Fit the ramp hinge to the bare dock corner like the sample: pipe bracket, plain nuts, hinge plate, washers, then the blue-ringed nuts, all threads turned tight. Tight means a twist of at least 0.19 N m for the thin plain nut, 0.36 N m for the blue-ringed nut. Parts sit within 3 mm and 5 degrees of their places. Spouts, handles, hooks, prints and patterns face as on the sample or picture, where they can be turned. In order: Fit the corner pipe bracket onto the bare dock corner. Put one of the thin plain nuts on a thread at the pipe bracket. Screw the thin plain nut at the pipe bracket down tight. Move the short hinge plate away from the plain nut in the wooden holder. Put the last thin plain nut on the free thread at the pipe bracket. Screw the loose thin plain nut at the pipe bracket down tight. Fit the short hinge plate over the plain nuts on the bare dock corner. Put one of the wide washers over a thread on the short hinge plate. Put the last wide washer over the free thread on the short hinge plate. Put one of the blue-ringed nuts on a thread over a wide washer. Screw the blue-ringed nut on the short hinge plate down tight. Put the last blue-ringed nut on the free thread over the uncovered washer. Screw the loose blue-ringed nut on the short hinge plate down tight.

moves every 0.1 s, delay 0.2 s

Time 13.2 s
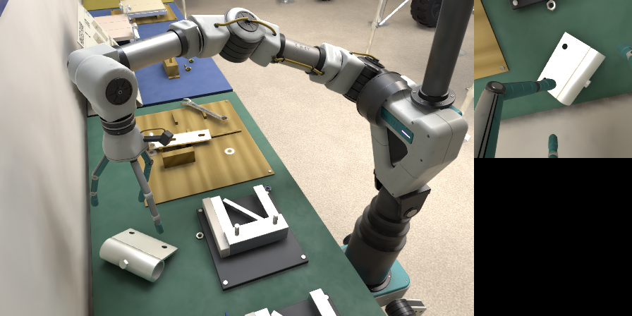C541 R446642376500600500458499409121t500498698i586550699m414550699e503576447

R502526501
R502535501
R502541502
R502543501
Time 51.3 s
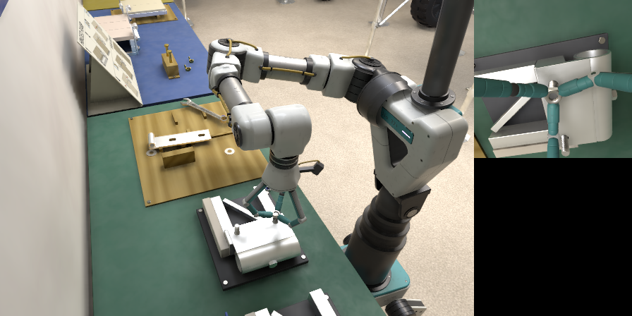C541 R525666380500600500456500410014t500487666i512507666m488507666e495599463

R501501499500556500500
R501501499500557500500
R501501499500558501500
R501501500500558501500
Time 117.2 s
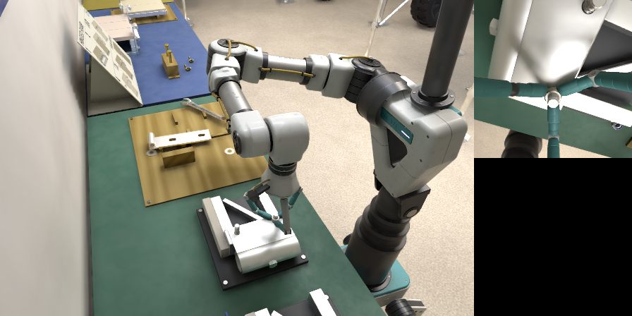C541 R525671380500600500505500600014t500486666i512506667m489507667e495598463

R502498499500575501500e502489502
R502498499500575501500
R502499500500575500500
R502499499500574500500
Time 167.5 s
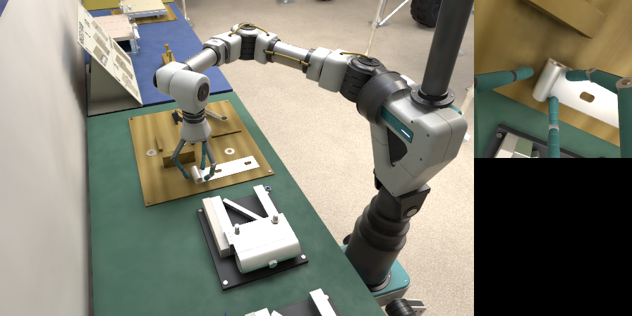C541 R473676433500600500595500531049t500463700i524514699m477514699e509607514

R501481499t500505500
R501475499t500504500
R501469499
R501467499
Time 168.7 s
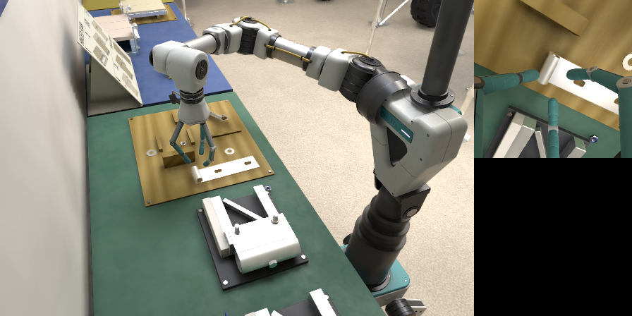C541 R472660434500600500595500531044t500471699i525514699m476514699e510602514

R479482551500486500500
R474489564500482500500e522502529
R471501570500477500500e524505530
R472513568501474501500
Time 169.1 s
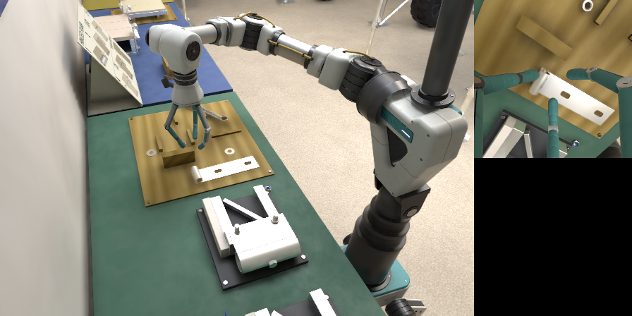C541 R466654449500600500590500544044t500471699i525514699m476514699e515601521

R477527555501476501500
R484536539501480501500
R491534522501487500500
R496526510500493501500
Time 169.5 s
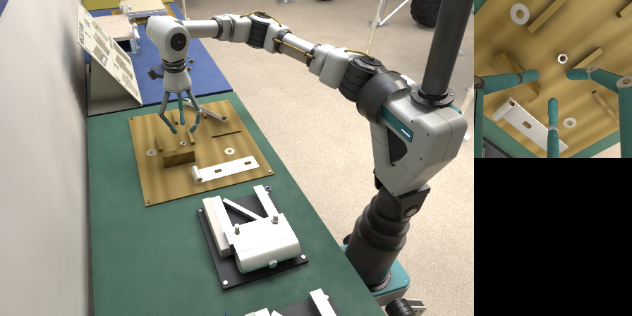C541 R456662470500600500574500568044t500471699i525514699m476514699e522605529

R500514503
R501505500500499501500
hold
hold
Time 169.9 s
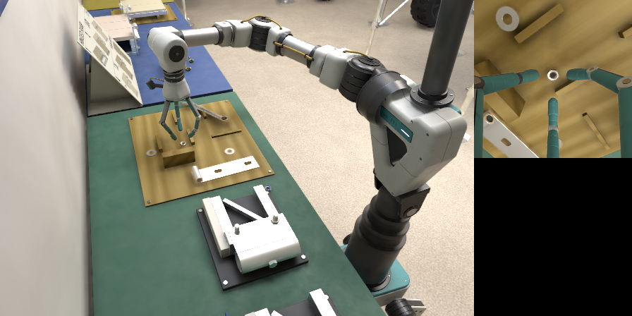C541 R455669473500600500569500572044t500471699i525514699m476514699e523607531

hold
Rt500501500
Rt500516503i495499503m504497503
Rt500547502i486496509m512493510
Rt500576490i479494511m518489511
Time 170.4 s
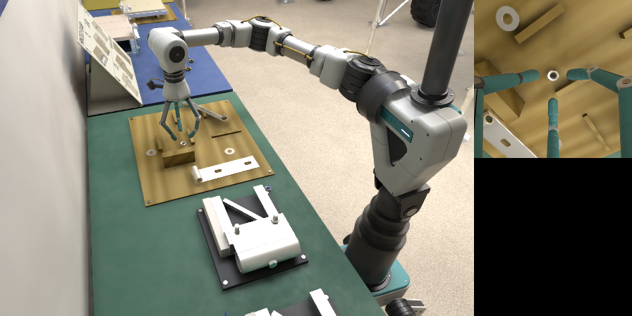C541 R455669473500600500569500572040t500476701i524514700m476514700e523607531

Rt500583473i476492508m521487508
Rt500556473i483494503m515491503
hold
Rt500502499i496498499
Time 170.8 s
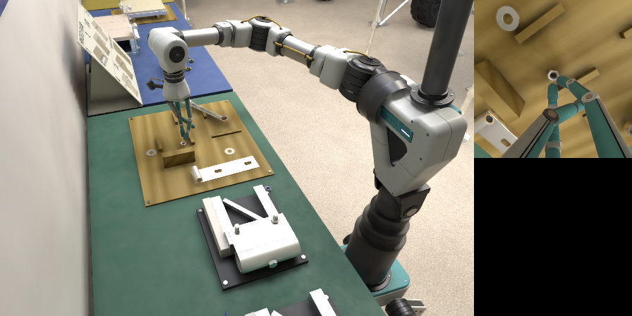C541 R455669473500600500569500572044t500571680i502508713m495501713e523607531

Rt500487510i489492493m507498495
Rt500463521i501496481m499503481
Rt500445520i509498455m492509455
Rt500444512i519504444m483515445
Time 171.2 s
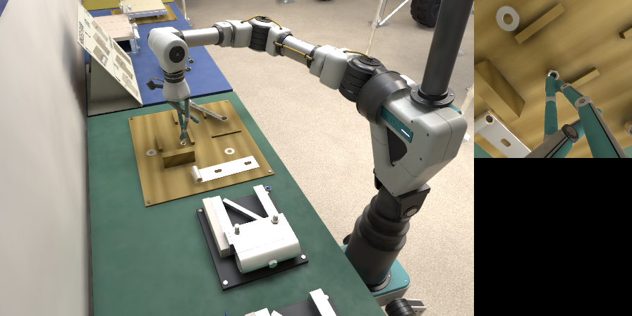C541 R455669473500600500569500572038t500559688i493505705m504493705e523607531

Rt500467504i517504457m482514461
Rt500475507i507505476m491511480
Rt500488502i503501493m497504492
hold
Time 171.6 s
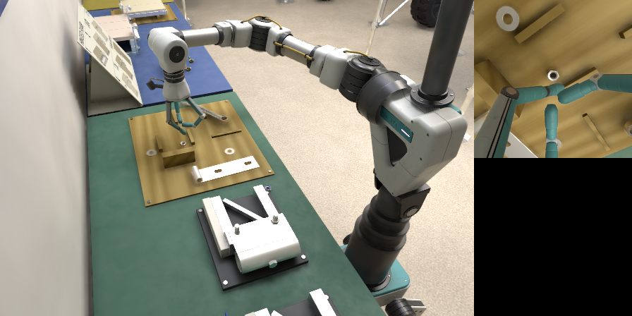C541 R455669473500600500569500572011t500507699i512508648m488507648e523607531

R501500499
R501504499
R501509499
R502515499
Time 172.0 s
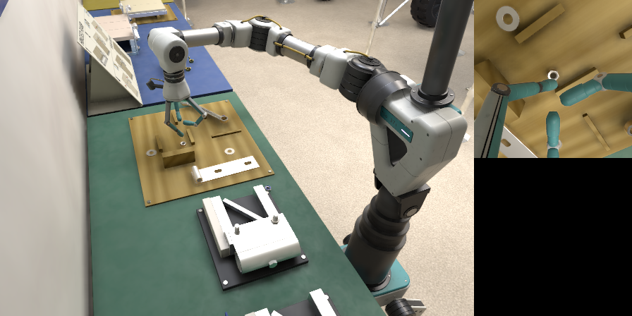C541 R455670473500600500569500572009t500500700i513508646m486508646e523607531

R502519499
R501518499
R501513500
R501506500
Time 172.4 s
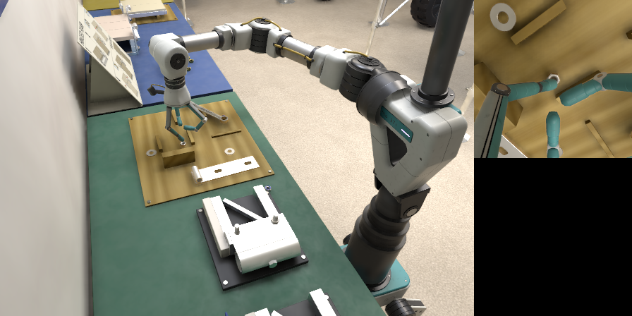C541 R455676473500600500569500572009t500500700i513508646m486508646e523609531

hold
hold
hold
R499499496
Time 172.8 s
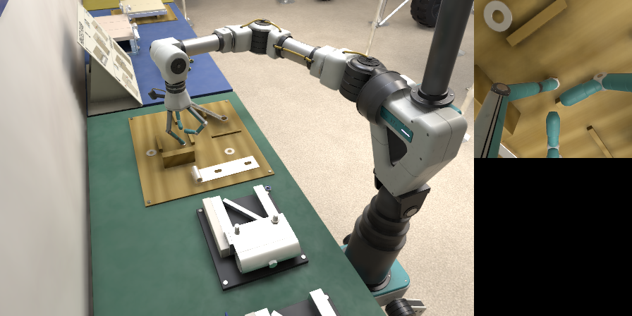C541 R455678473500600500569500572009t500500700i513508646m486508646e523610531

R496499492
R492499487t500499500
R490499485
R490499487
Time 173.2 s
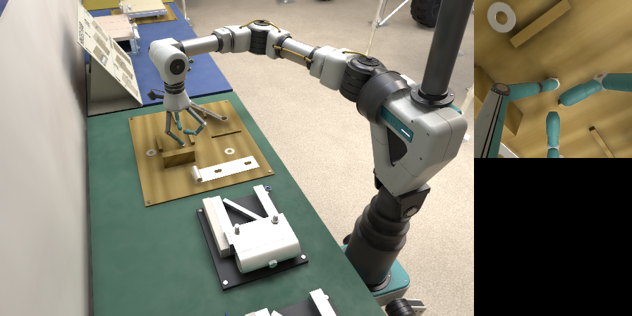C541 R454678471500600500569500572009t500501699i513508646m486508646e521610529

R492498489
R496495493
R499490496t500499501
R501483498
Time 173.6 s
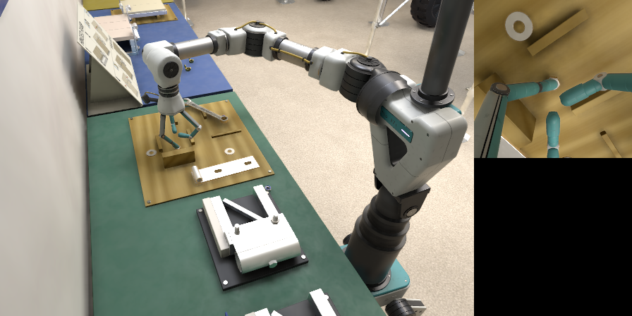C541 R450678467500600500569500572008t500500699i513508646m486508646e518610526

R501477499
R501478499t500501500e499490498
R501483500e499491498
R501490500e498497498
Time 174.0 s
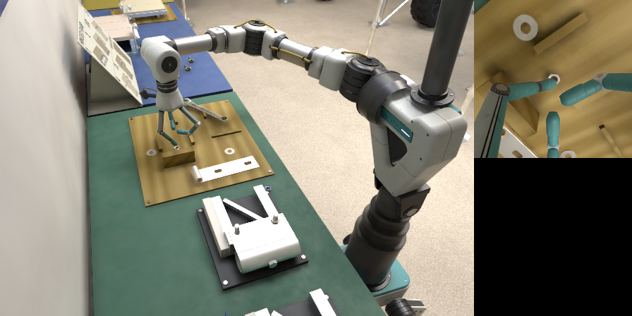C541 R450672467500600500569500572009t500499700i513508646m486508646e518608525

Re499500499
R501498499
hold
hold
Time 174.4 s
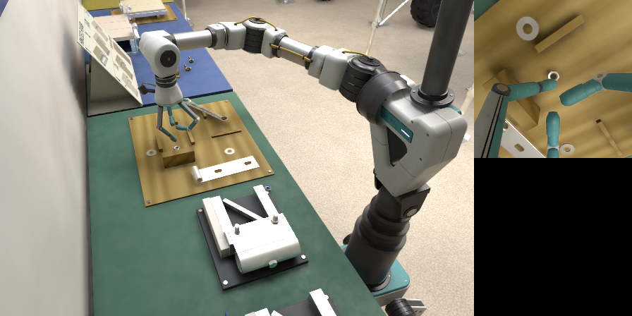C541 R450669467500600500569500572008t500500700i513508646m486508646e518606525

Rt500499500m500500501
Rt500486504i506503515m495503516
Rt500455508i525514540m476514541
Rt500430504i552530549m449530549
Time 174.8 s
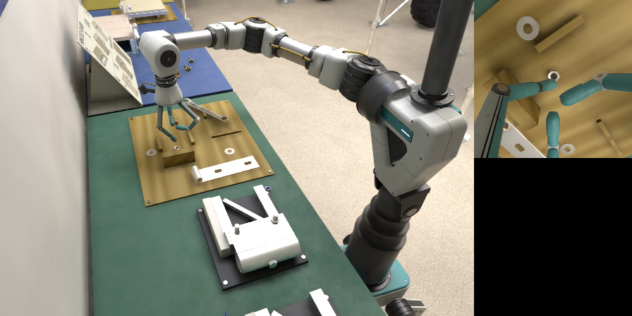C541 R450669467500600500569500572013t500496701i515509651m485509651e518606525

Rt500427495i559534532m441534532
Rt500451492
Rt500477494i517510500m483510500
Rt500494498
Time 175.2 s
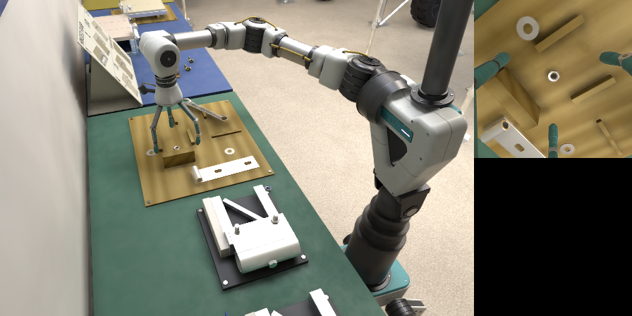C541 R450669467500600500569500572169t500410702i579546700m421546700e518606525

hold
Rt500503500i496498501m503498501
R501497499t500508500i491495501m508495501
R501496499t500511499i489493500m511493500
R501494499t500511500i491494500m509494500
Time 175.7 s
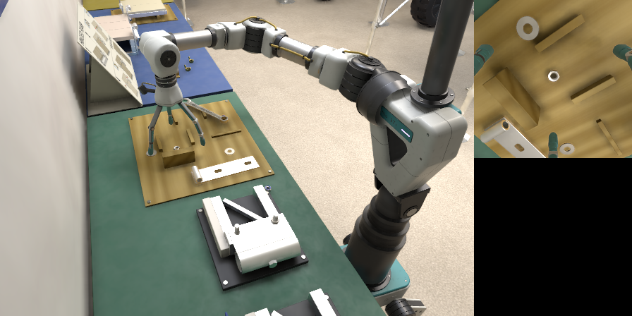C541 R450669467500600500569500572171t500408700i579546700m421546700e518606525

R502492500t500511500i491495500m509495500
R502489500t500512500i490494500m510495500
R502487500t500511500i490495500m509495500
R501484499t500511500i490495500m509495500
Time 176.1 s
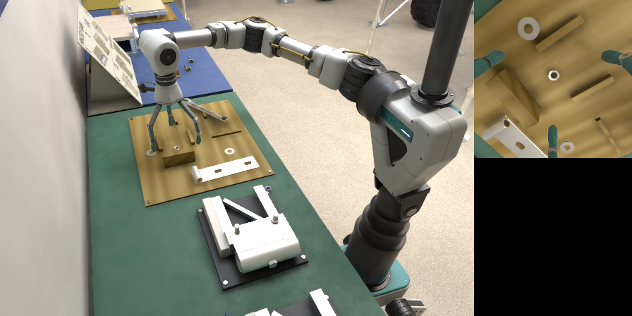C541 R450667467500600500569500572139t500424700i566538700m434538700e518606525

R501482499t500512500i490494500m509494500
R501480499t500511500i490494500m509494500
R502478499t500512500i490494500m509494500
R502475500t500512500i490494500m510495500
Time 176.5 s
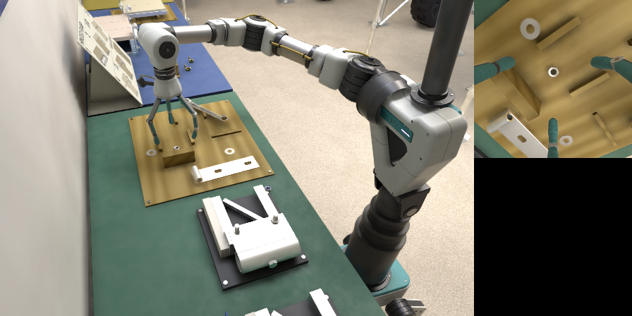C541 R450662467500600500569500572109t500439700i552530700m446531700e517604524

R503476501t500512500i490494500m510495500
R503492502t500512495i490494497m510494499
R503510502t500512485i490494487m510494493
R503523501t500512474i490494478m510494483
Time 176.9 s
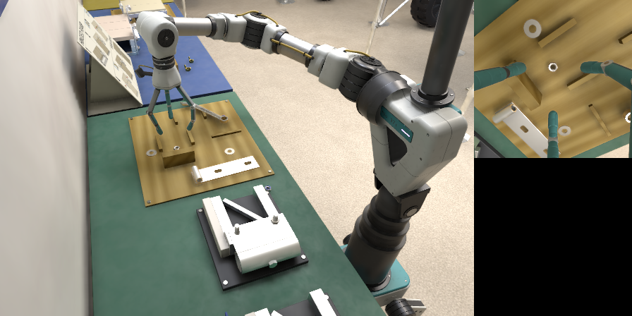C541 R451655467500600500569501572079t500456698i539523699m459524700e517602524

R502526500t500512475i490494473m510494472
R502524500t500511484i491495481m509495476
R502522500t500510494i492495491m509495486
R502520500i494496498m508495496
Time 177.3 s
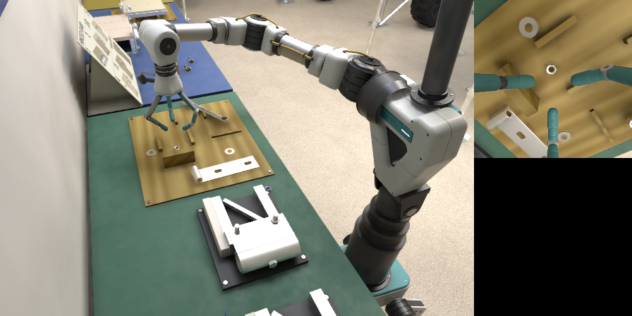C541 R451664468500600500569500572044t500473669i524514669m474515671e518605525

R501517499i496498500m505497499
R501515499i499500500m501500500
R501512499t500504498i496498498m503498498
R502510500t500501500i499500500m501499500
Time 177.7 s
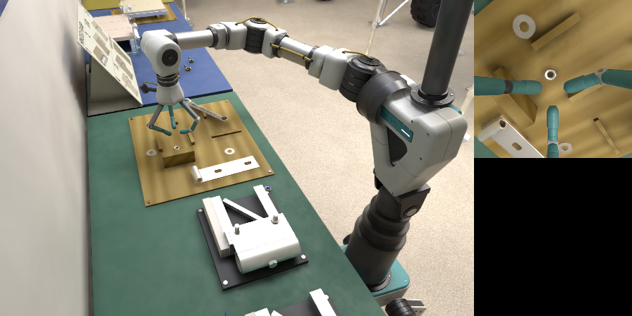C541 R451671468500600500569500572030t500479667i518511667m481511667e518607526

R502507499t500499501
R501505499
R501503499
hold
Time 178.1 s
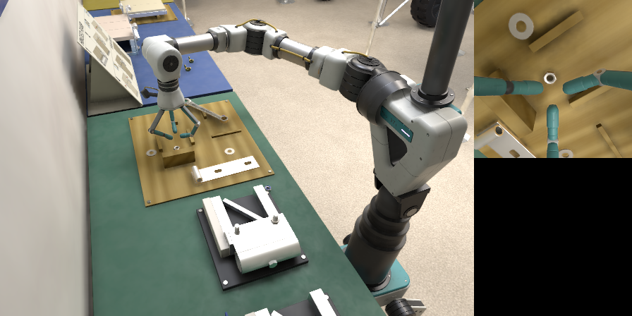C541 R451674468500600500569500572028t500479667i517510667m482510667e519609526

hold
hold
R500505498500503500500
R500512497500505500500
R499523496500507500500
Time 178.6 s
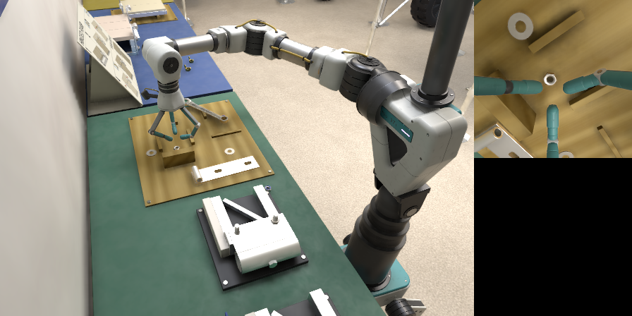C541 R451675468500600500569500572028t500479668i517510667m482510667e519609526

R500528497500508500500e498507498
R500526498
R501518499
R501509499500501500500
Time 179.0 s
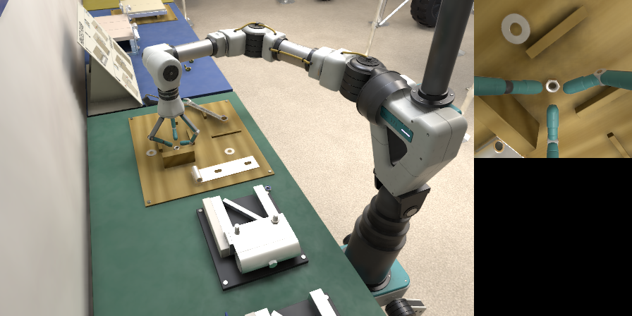C541 R450683467500600500575500566028t500479668i517510667m482510667e518611526

hold
hold
Rt500502500i498498500m502499500
Rt500505500i496497500m504498500
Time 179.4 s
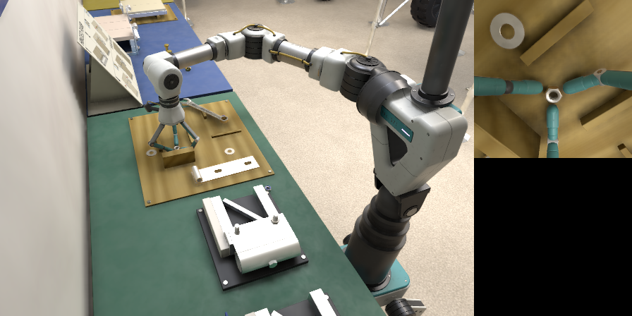C541 R450686467500600500576500565028t500479667i517510667m482510667e518612526

Rm504498500
Rt500504500i496498500m504498500
Rt500504500i496498500m504498500
Rt500504500i496498500m504498500
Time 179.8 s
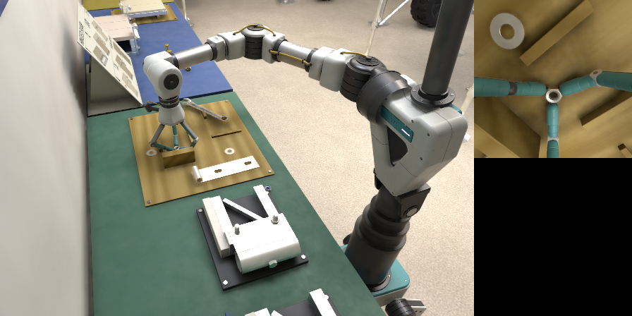C541 R450686467500600500576500565017t500485667i513507667m487507667e518612526

Rt500501499i498499498m502499498
Rt500503497i494497496m506497496
Rt500506496i491495494m509495494
Rt500507496
Rt500506497
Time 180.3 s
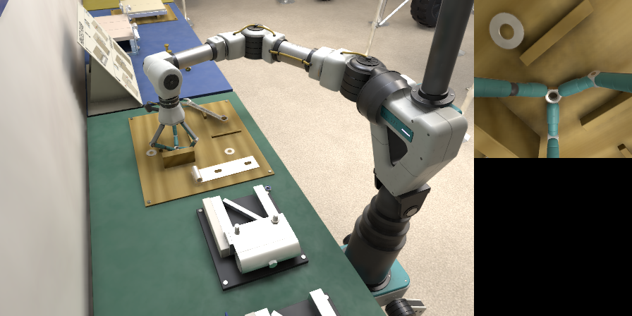C541 R450687467500600500576500565014t500486666i511507667m488507666e518612526

hold
hold
R502492499
R502484498
R503471497
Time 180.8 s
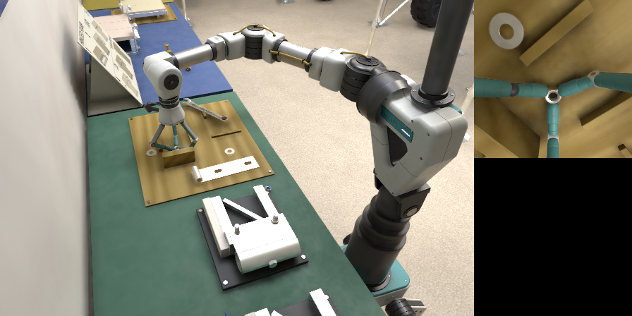C541 R450687467500600500576500565014t500487666i511507667m488507666e518612526

R503460495500498500500
R505446492500488500500
R507436488500476500500
R512437479501461500500
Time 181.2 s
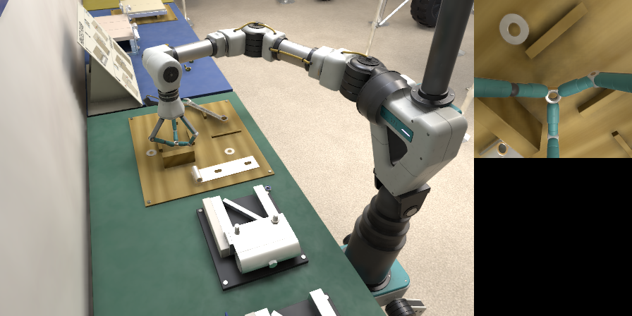C541 R451677466500600500575500566014t500487666i511507667m488507666e518608525

R517446469501451500500e490479485
R522462458501445500500
R525475451500443500500
R528488447500442500500
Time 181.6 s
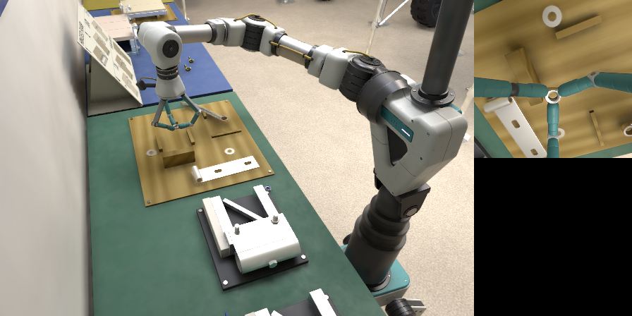C541 R455657458500600500537500593014t500487666i511507667m488507666e515601521

R529495444500442499500
R530498443500442499500
R530499444500442499500e483498472
R530499445500442500500e484498472
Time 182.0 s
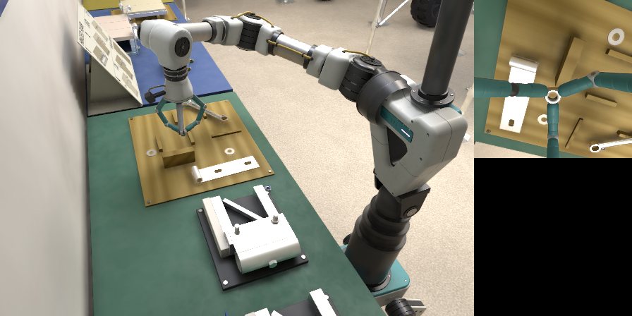C541 R464652440500600501468499595014t500487666i511507667m488507666e509600512

R530499445499442500500e484498469
R530499445499442499500
R529499445500442499500
R530499444500442500500
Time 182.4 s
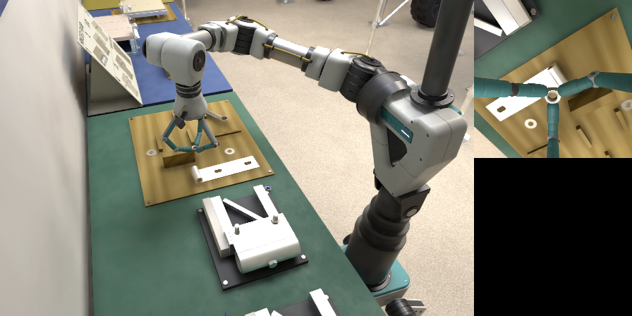C541 R475652421500600500415499552014t500487666i511507667m488507666e503599501

R531499442500443500500
R532498440499445500500
R532500439499447499500e488500448
R533503438499450499500e491498447
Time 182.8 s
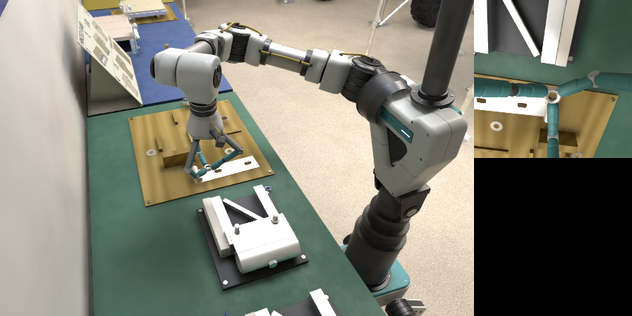C541 R485652401500600500401500485014t500487666i511507667m488507666e498599484

R533508439500453500500e493502445
R529515447500459500500
R522522460500466500500
R513522476499479500500
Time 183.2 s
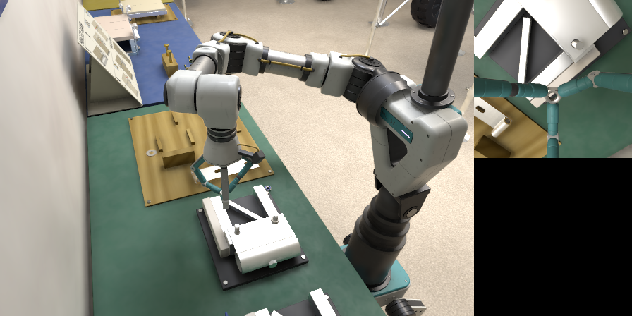C541 R496654380500600500427500431014t500487666i511507667m488507666e495599465

R508519487499490500500
R504511494
R502505498
hold
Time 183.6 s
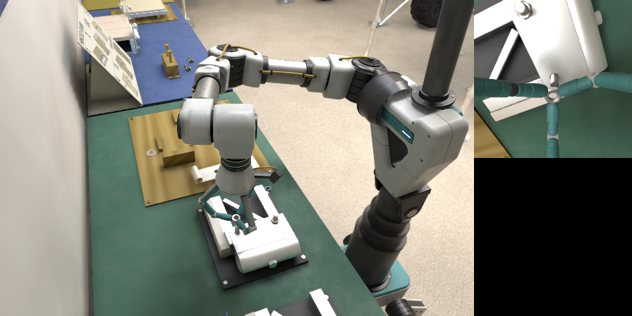C541 R501662372500600500446500416014t500487666i511507667m488507666e495603459

hold
hold
hold
R502501499
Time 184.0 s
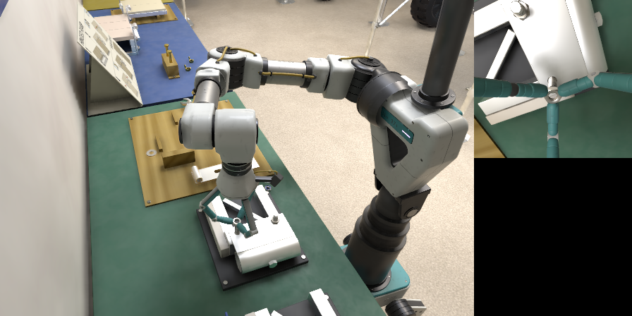C541 R501663371500600500446500416014t500487666i511507667m488507666e494603459

R502503499
R502504499
R502504499
R502504500t500505498m508495495
R501505500
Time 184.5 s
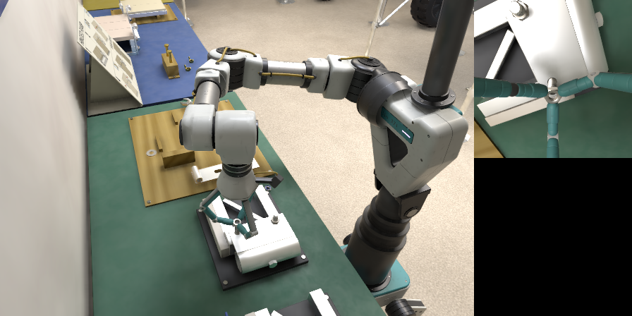C541 R501664371500600500446500416014t500487666i511507667m488507666e494604459

R501505500
R501505499
R501505499
R501505499
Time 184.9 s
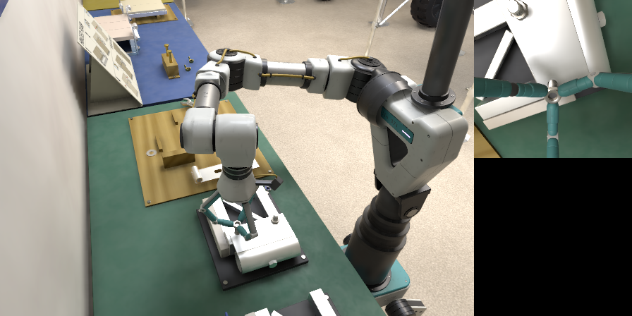C541 R501666371500600500446500416014t500487666i511507666m488507666e494605459

R501499499
hold
hold
hold
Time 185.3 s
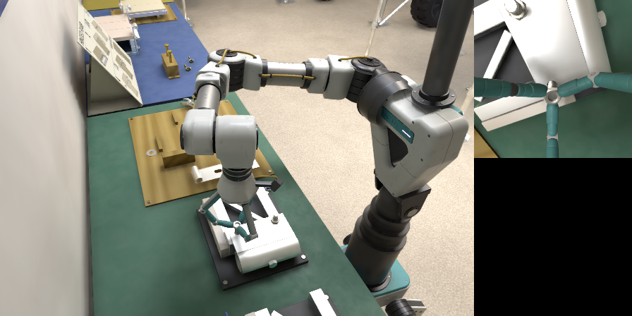C541 R501666371500600500446500416014t500486666i511506666m488507666e494605459

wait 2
R501499500500502501500
R502500500500509501500
R502500500500519500500
R501501500500533500500
